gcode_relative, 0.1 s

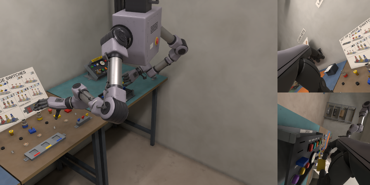R 231 -284 113, 87 22 -45, -23 97 2, 13, tips 15 26 108, 22 65 109, 5 45 63, -12 43 56, -28 40 51. L 379 374 228, 60 22 -77, -72 -26 -64, 96, tips 15 12 123, 26 -105 124, 5 -106 125, -16 -106 122, -40 -102 103. Base. Camera -461 1251 981, 30 -82 -49, -94 -35 1

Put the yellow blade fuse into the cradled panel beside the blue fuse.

T1 G91 G1 X-2.5 Y0.5 Z-2.2 A1.4 B0.0 C-3.8 S0.0
